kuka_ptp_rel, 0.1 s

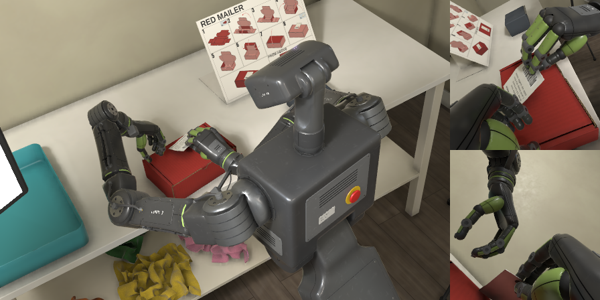R joints 61 20 -106 112 -43 -94 91, 494 10 144, 88 0 -48, 47 20 86, 0, tips 15 41 123, 21 52 125, 4 52 124, -12 51 121, -27 50 110. L joints 63 20 -42 63 83 -95 -50, 543 110 133, -17 2 -98, -8 100 3, 24, tips 15 -28 124, 21 -66 125, 4 -67 126, -13 -67 122, -27 -69 109. Torso joints 415. Base. Camera -654 700 1391, 59 -41 -69, -64 -76 -9

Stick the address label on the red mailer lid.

R: PTP_REL {A1 -0.90, A2 -0.19, A3 -0.43, A4 -0.40, A5 -0.95, A6 -0.30, A7 0.27}
L: PTP_REL {A1 -0.03, A2 -1.52, A3 -0.47, A4 -0.22, A5 -0.73, A6 0.83, A7 0.92}
L: GRIP(23.8)
